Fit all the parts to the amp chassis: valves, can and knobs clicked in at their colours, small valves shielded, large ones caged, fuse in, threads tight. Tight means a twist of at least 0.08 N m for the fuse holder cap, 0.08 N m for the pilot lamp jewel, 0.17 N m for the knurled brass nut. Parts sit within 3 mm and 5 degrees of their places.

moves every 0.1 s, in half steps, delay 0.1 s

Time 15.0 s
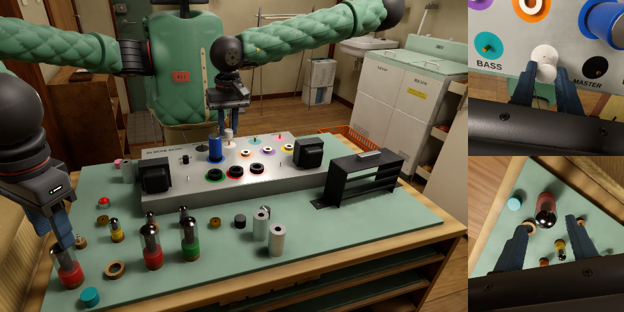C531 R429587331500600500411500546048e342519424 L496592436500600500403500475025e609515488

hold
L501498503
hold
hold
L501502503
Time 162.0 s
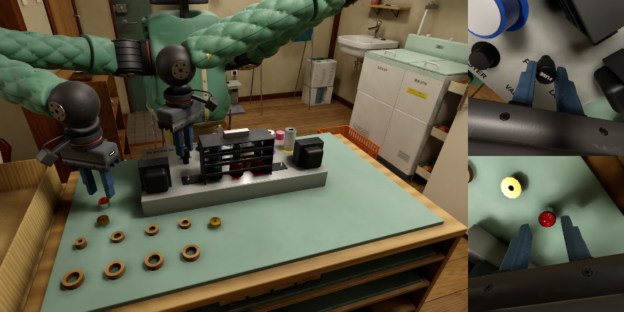C531 R424604382501600500404501527038e313529439 L469593411500600500446500416024e573497469

L501502503
hold
hold
L501500503499530502500
L501500503499562502500
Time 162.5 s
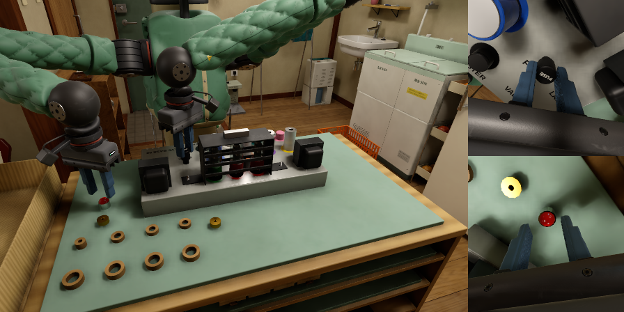C531 R424604382501600500404501527038e313529439 L469594411500600500446500416024e574497469

L501500503500586500500e515550480
L501500503500600500500e512548481
L501500503501606503500
L501500503502610501500e513554479
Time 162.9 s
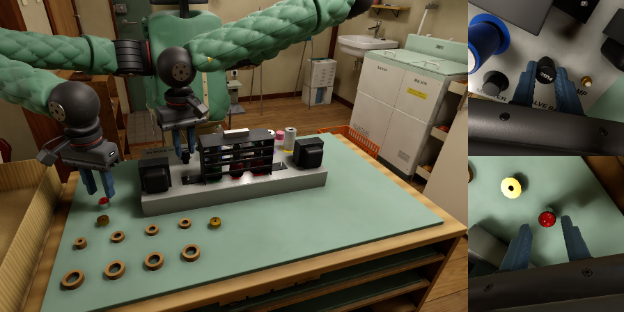C531 R424604382501600500404501527038e313529439 L469594411500600500408500461024e578505467

L500500504500608500500
L500500504500608500500e507550481
L500500504500610500500e505548483
L500500504500608500500e504544484
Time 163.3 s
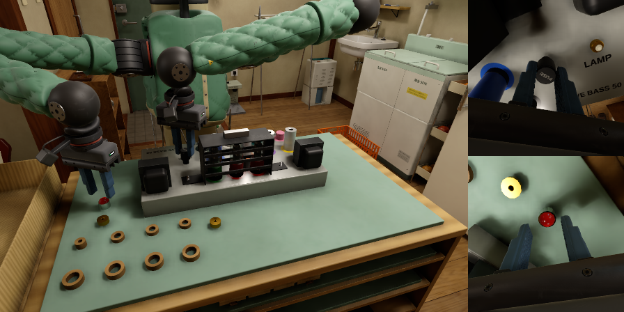C531 R424604382501600500404501527038e313529439 L469594411500600500409500541024e581514464

L500500504500608500500e503540486
L500500504500608500500
L500500504500610500500e502542486
L500500504500608500500
